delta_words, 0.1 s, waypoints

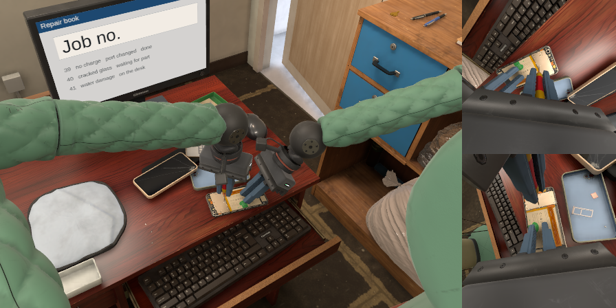R 73 803 649, -64 74 -22, -33 0 95, 13. L 15 767 638, 0 100 0, -94 0 34, 13. Base. Camera 824, 3 71 70, 100 -4 0

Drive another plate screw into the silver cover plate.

R down 5 near 1 ccw 1 tipright 1 open 1 L down 3 cw 16 close 13 B500500500
